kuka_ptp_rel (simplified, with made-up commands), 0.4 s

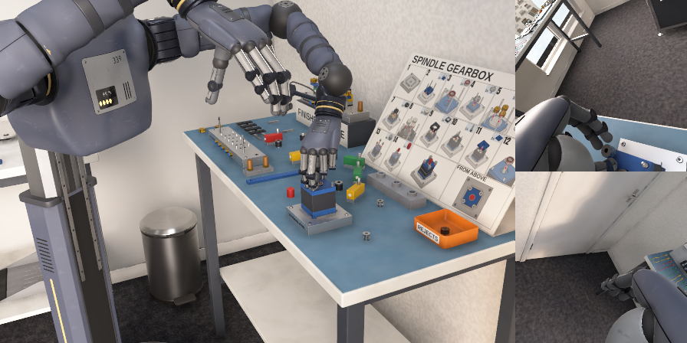R joints 100 43 -67 103 -108 97 -126, 559 -183 383, 0 0 -100, 100 0 0, 96, tips 15 -12 123, 21 106 124, 4 106 125, -13 107 122, -28 104 102. L joints 97 50 -113 98 123 -46 -55, 504 163 112, -1 1 -100, -9 100 1, 17, tips 15 -31 125, 24 -63 126, 7 -62 125, -10 -41 64, -22 -40 58. Torso joints 745. Base. Camera 939 -806 575, -47 80 -38, 87 49 -5

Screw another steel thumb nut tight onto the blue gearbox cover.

R: PTP_REL {A1 0.14, A2 -0.14, A3 0.03, A4 -0.07, A5 0.05, A6 0.15, A7 0.04}
L: PTP_REL {A1 13.03, A2 -1.06, A3 -16.92, A4 10.20, A5 -21.21, A6 17.64, A7 43.22}
L: GRIP(16.4)
L: SET_ring({ring_x 0.0, ring_y 1.6, ring_z 1.8})
SET_torso({t1 -0.9})
